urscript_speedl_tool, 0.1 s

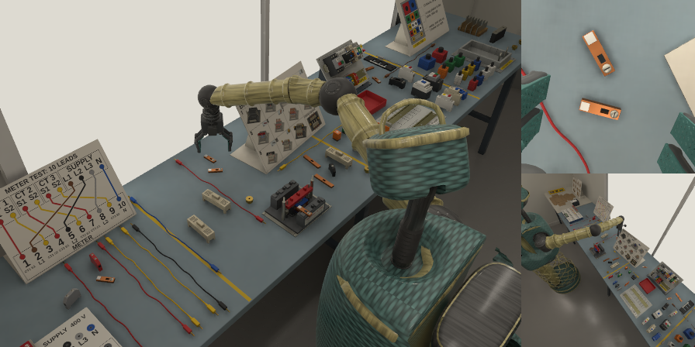R -180 1200 1488, 0 100 1, 100 -1 7, 104. Base. Camera 1298, 0 67 74, 100 0 0

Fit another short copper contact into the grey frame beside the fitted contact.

speedl(in_tool([-0.058, -0.003, 0.049, 0.00, 0.00, 0.00]), a=5)
rq_move(106)
set_base([0.000, 0.000, 0.00])
